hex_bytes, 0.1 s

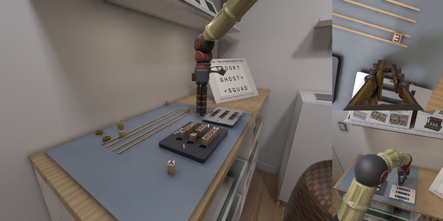R 160 214 685, 0 100 0, 32 0 95, 17. Camera 261, -1 31 95, 100 3 0

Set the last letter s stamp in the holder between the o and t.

8027FD7CC800800800E95
